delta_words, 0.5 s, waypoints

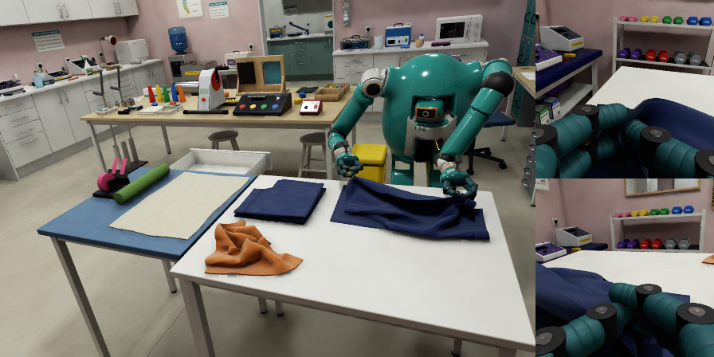R 263 584 1265, 0 2 -100, -100 1 0, 0, tips 0 -1 143, 12 -3 144, -12 11 144. L 558 592 1021, -17 11 -98, -99 0 17, 0, tips 0 6 142, 12 -6 144, -12 -7 144. Base. Camera 1476, -4 41 91, 99 10 0

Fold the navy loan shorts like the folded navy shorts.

R right 16 down 42 away 38 tipaway 11 ccw 2t500526481i500482488m500478489 L right 13 down 33 away 32 tipaway 8 cw 2 tipright 1t500477485i500519490m500520489 B500500500
